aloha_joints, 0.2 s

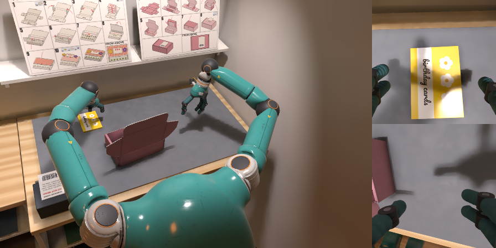R joints 102 81 -55 91 -71 96 -59, 536 -288 157, -2 24 -97, 11 -96 -24, 70, tips 0 -44 146, 12 43 147, -12 43 146. L joints 125 42 -101 55 -86 60 -52, 762 141 75, 44 2 -90, -6 -100 -5, 114, tips 0 66 146, 12 -65 147, -12 -65 147. Torso joints 373. Base. Camera -293 276 1024, 60 -40 -69, -44 -89 13
[2.174, 0.727, -1.761, 0.953, -1.495, 1.040, -0.901, 0.90, 0.000, 0.066, 0.146, 0.012, -0.065, 0.147, -0.012, -0.065, 0.147, 1.776, 1.413, -0.959, 1.583, -1.245, 1.677, -1.032, 0.56, 0.000, -0.044, 0.146, 0.012, 0.043, 0.147, -0.012, 0.043, 0.146, 0.373, 0.000, 0.000, 0.000]

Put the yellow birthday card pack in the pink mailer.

[2.157, 0.726, -1.770, 0.972, -1.519, 1.007, -0.871, 0.89, 0.000, 0.065, 0.146, 0.012, -0.064, 0.147, -0.012, -0.064, 0.147, 1.776, 1.412, -0.959, 1.582, -1.245, 1.677, -1.032, 0.56, 0.000, -0.044, 0.146, 0.012, 0.043, 0.147, -0.012, 0.042, 0.146, 0.373, 0.000, 0.000, 0.000]
